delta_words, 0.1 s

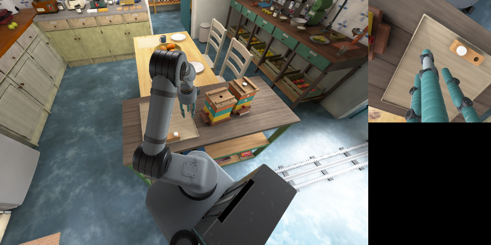R 26 673 540, 6 100 2, -5 3 -100, 47. Base. Head -41 55. Camera 865, 0 82 57, 100 0 0

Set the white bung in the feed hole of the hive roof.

R left 35 down 28 near 29 cw 5 tipleft 2 B500500500
